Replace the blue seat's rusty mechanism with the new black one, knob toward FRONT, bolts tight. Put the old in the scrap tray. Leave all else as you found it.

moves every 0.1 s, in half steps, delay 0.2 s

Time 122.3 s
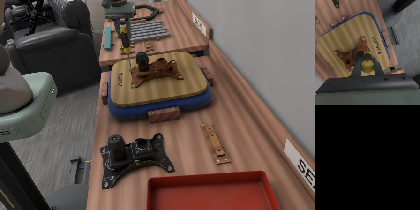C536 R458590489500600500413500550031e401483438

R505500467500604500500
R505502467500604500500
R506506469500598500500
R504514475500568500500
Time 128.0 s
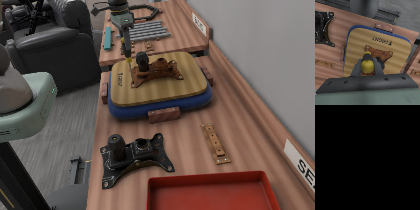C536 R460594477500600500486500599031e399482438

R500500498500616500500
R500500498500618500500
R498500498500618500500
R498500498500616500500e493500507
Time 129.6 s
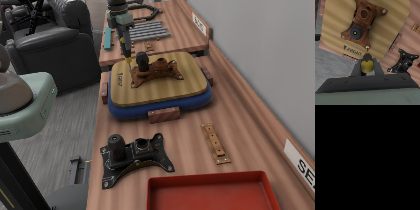C536 R459594477500600500555500416031e393482448

R502512498500462500500
R502504498500412500500
R502504498500386500500
R502504498500380500500
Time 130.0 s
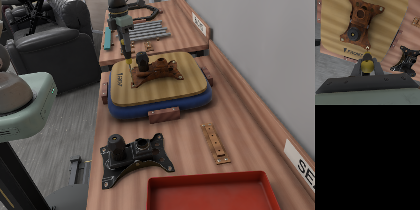C536 R459596477500600500566500425031e394482448

R502504498500380500500
R502504500500382500500
R502504500500382500500
R502504500500380498500
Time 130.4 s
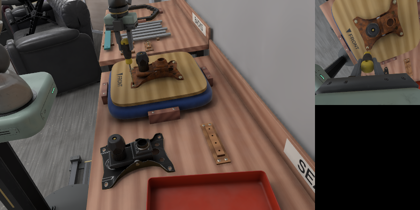C536 R460596477499600500600501504031e396482444

R500504500500380498500
R502504502500380500500
R502504502500380500500
R502504502500380500500
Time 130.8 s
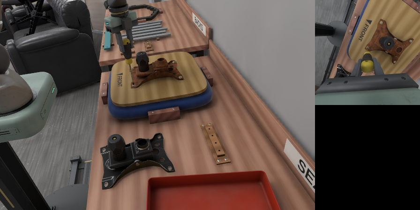C536 R460596477500600500550500586031e398482441

R500504502500380500500
R500504502500380500500
R498504502500380500500
R498504502500382500500
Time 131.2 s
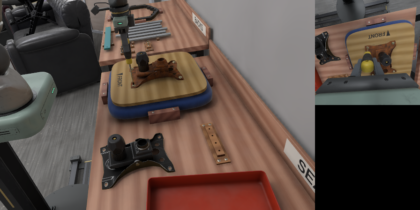C536 R460596477500600500463500593031e400483438

R498504500500380500500
R498504500500380500500
R498504500500380500500
R498504500500380500500
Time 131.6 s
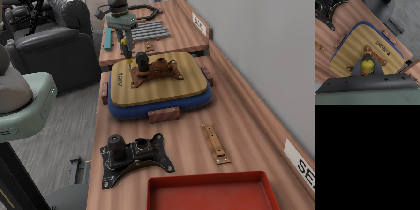C536 R460596478500600500408500540031e402483434

R498504500500380500500
R498504500500380500500
R500504498500380500500
R500504498500380500500
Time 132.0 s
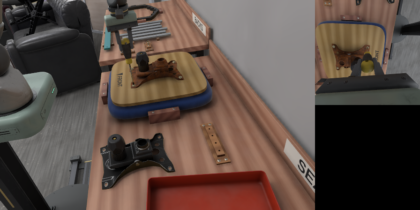C536 R459596478500600500417500444031e404484430

R500504498500380500500
R500504498500380500500
R500504498500382500500
R500504498500384500500
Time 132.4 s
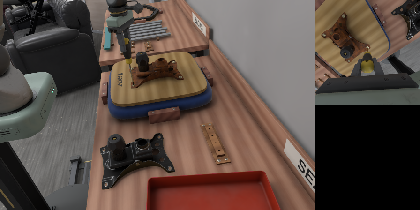C536 R459596478500600500482500402031e408485424

R500504498500420500500
R500504498500468500500
hold
hold
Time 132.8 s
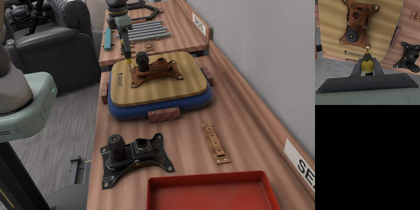C536 R459596477500600500547500412031e411487420

R500496500
R500488500500508500500
R500488500500548500500
R500494502500594500500
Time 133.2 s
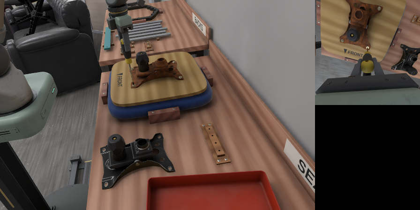C536 R459594477500600500541500409031e410486420

R500500502500614500500
R502500502500616500500
R502500500500616500500
R500498502500618500500
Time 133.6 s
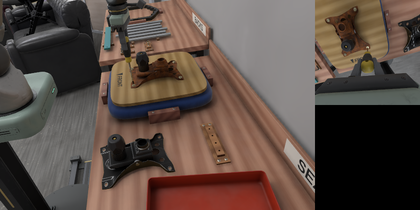C536 R459594478500600500459500409031e406484426

R500498502500618500500
R502500502500618500500
R502500500500618500500
R502500500500616500500
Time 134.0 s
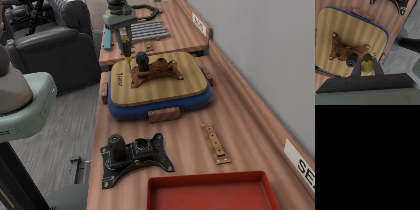C536 R460594478500600500406500465031e403483431

R502500500500616500500
R502500498500616500500
R500498498500618500500
R500498498500618500500
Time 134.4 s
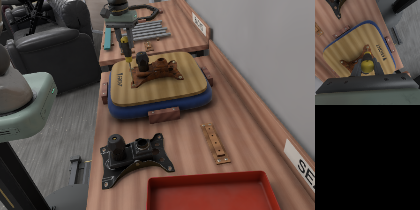C536 R460594478500600500414500551031e400482435

R502500500500618500500
R502500498500618500500
R500500498500618500500
R498500498500616500500
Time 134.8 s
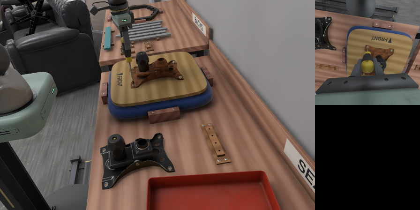C536 R460594477500600500487500599031e398482438

R498500498500616500500
R500500498500618500500
R500500500500618500500
R498500500500618500500
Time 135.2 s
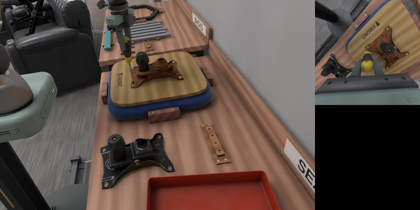C536 R460594477500600500569500572031e396482442

R498500500500616500500
R498498500500616498500
R498500500500618498500
R498500500500616500500
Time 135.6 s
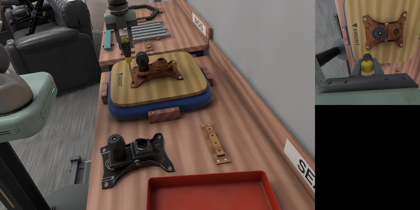C536 R460594477500600500598500480031e394482445

R498500500500600500500
R500500500500586500500
R498500500500574500500
R500506500500544500500
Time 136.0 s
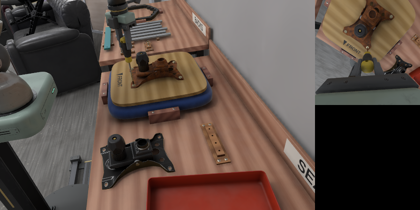C536 R459594477500600500565500424031e393482448

R500514502500508500500
R502512500500454500500
R500504498500406500500
R500504498500384500500
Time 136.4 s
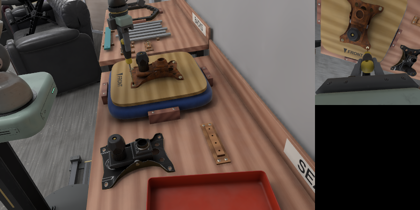C536 R459596477500600500561500421031e394482449

R502504498500380500500
R502504500500380500500
R502504500500380500500
R502504500500380500500
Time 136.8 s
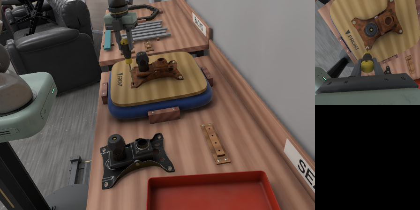C536 R460596477500600500600500497031e395482445

R502504500500380500500
R502504500500382500500
R502504502500382500500
R502504502500380500500
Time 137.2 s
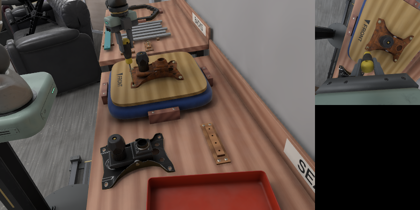C536 R460596477500600500565500576031e397482442

R500504502500380500500
R500504502500380500500
R500504502500380500500
R500504502500380500500
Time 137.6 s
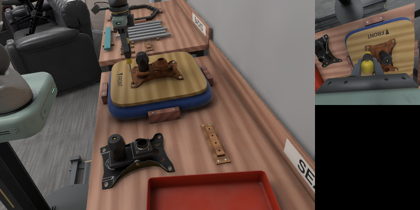C536 R460596477500600500470500595031e399482439

R498504502500380500500
R498504500500380500500
R498504500500380500500
R498504500500380500500
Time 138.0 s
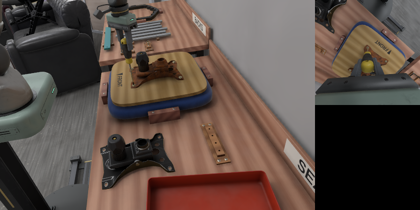C536 R460596478500600500411500546031e401483435

R498504500500380500500
R498504500500380500500
R500504500500380500500
R500504498500380500500
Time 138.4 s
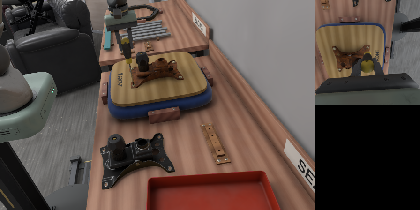C536 R460595478500600500414500450031e404483431

R500504498500380500500
R500504498500380500500
R500504498500380500500
R500504498500380500500
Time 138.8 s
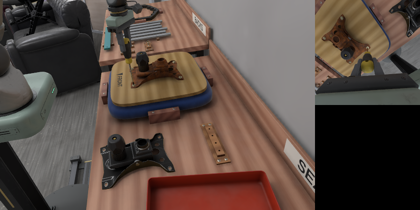C536 R459595478500600500475500403031e407485426

R500504498500388500500
R500504498500430500500
R500504498500474500500
hold
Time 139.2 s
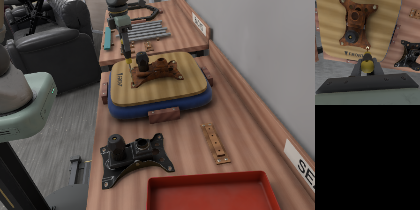C536 R459595477500600500546500411031e410486420

hold
R500496500
R500488500500508500500
R500488500500548500500
R500496502500594500500
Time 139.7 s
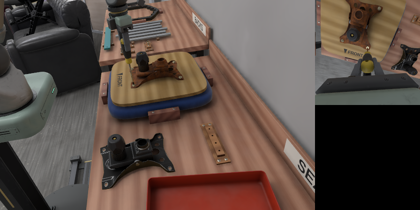C536 R459595477500600500548500412031e409486420

R500500502500614500500
R502498502500616500500
R500498502500616500500
R502500502500618500500
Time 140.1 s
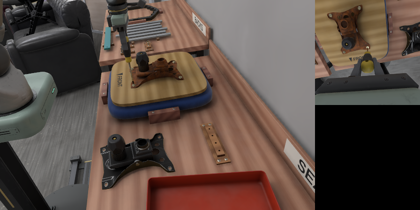C536 R459594477500600500480500402031e406484426

R502500500500618500500
R502500500500618500500
R502498500500616500500
R502498500498616500500
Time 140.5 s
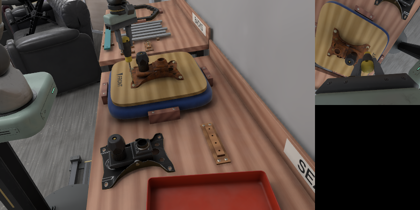C536 R460594478500600500411500455031e403483431

R502500500498618500500
R502500500500618500500
R500500498500616500500
R500500498500616500500
